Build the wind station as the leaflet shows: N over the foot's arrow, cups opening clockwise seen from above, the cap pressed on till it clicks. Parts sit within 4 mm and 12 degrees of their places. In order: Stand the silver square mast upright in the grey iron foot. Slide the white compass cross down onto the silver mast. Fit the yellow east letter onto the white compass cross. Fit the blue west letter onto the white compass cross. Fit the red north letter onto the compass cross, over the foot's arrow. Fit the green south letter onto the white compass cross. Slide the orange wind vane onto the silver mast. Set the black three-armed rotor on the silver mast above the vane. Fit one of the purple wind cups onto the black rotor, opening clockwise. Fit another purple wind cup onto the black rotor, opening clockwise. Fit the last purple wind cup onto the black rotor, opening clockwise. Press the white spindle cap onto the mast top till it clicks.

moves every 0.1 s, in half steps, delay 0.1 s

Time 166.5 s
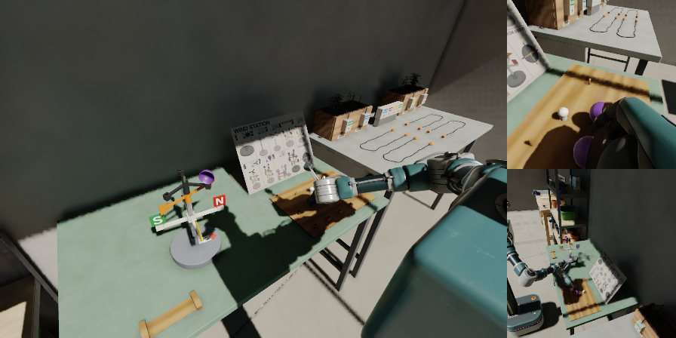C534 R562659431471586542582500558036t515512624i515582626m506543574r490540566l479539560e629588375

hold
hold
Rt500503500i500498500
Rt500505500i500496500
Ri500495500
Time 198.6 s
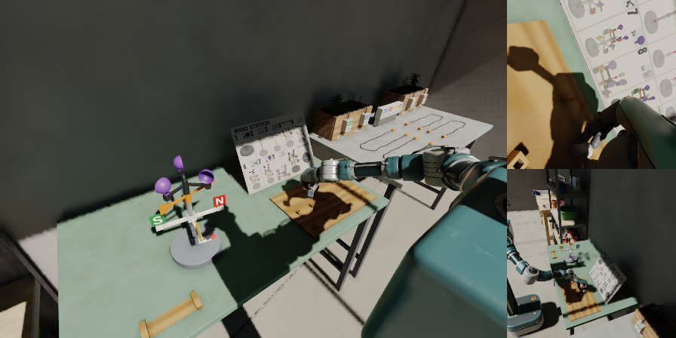C534 R565664455533589533432498573016t514529624i524560626m506560626r490540567l478539560e626585377

Rt501502500i500498500m500500499r500500499
Rt501508498i499496499m500499499r500500498l501500498
Rt501509498r500500497l501500497
R501490497t500507498m500498499r500500497
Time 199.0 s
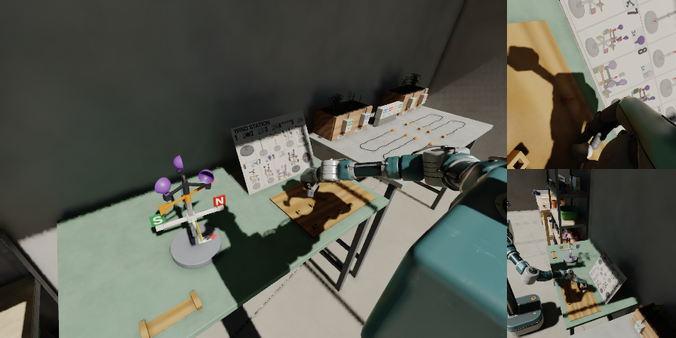C534 R565664455533589533432498573015t515529624i524559626m506559625r490540565l479539559e626585377

R501480497m500497499r500500497l500500497
R499468498i500496499r500500497
R498462497t501505499l500501498
R499460498
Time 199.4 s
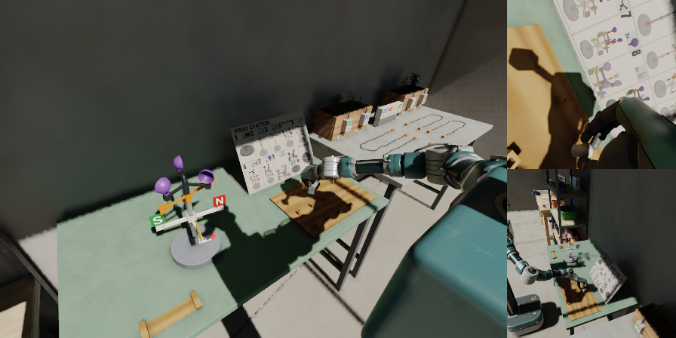C534 R565660455533589533432498573014t514530624i524559626m506559625r490540562l479539556e627583377

R499466498r500501499l500501499e507480505
R501478497
hold
hold
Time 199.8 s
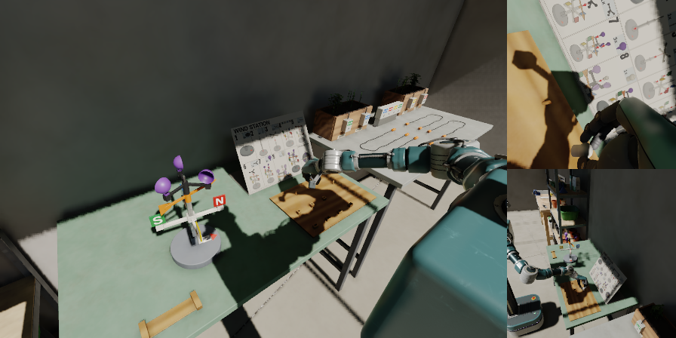C534 R565654455533589533432498573014t514530624i524559625m506559625r490541560l478540555e629579378

hold
R493484492
R486468487500498500500
R473458481500496500500
R462456474500494500500
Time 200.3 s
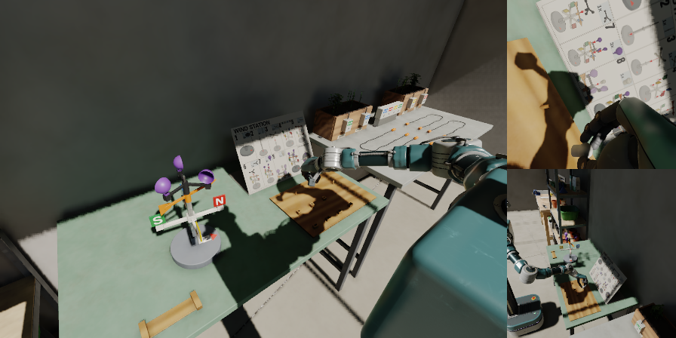C534 R563650454532589533431498572014t514530624i524559625m506559625r490541560l478540555e630578378

R447450464500492500500
R437448456500492500500
R428444452500490500500
R423444448500488500500
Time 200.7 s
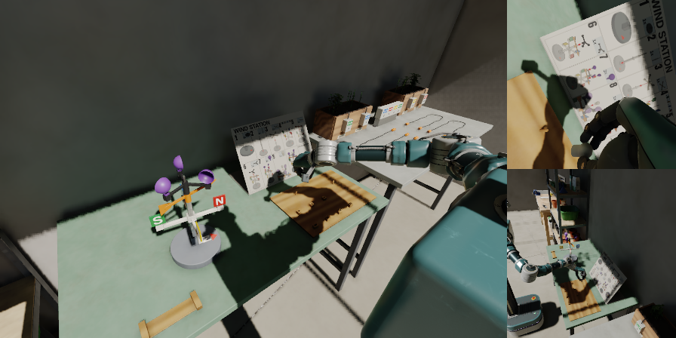C534 R552640446530589535427498568014t514530624i524559625m506559625r490541560l478540555e629577379

R422444446501488502500e471492514
R422446446501488502500e468490516
R422446446501486502500
R422448446500486500500
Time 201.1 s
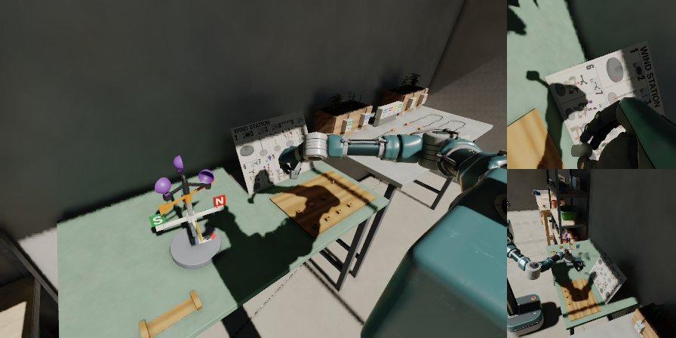C534 R535629435526589538421497561014t514530624i524559625m506559625r490541560l478540555e623575382

R422448446500486500500
R419448445500486500500
R421450444501486502500
R421450444501486502500e444490514
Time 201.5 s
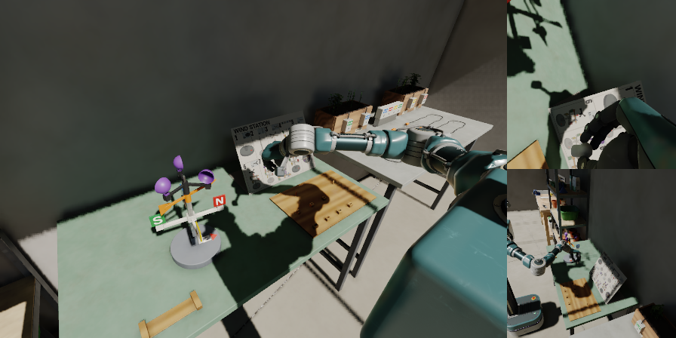C534 R516617423521589541414496552014t514530624i524559625m506559625r490541560l478540555e610575386

R421452444501486502500e441486514
R419450445501486502500
R419452445500486500500
R419452445500486500500
